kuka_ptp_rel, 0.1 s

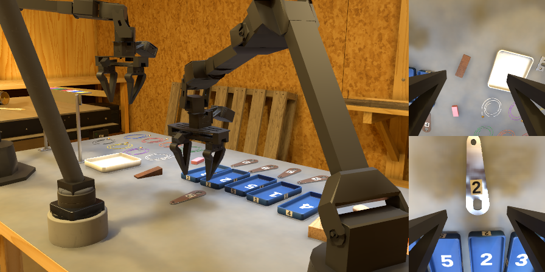R joints 63 34 74 -1 72 65, 295 -25 52, 2 -1 -100, 4 100 0, 66. L joints 50 -3 97 1 86 53, 277 204 202, -3 -1 -100, -5 100 -1, 66. Camera -398 -602 321, 76 61 -20, 63 -78 0

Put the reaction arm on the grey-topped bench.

R: PTP_REL {A1 0.06, A2 -0.90, A3 -2.11, A4 0.00, A5 2.91, A6 -0.09}
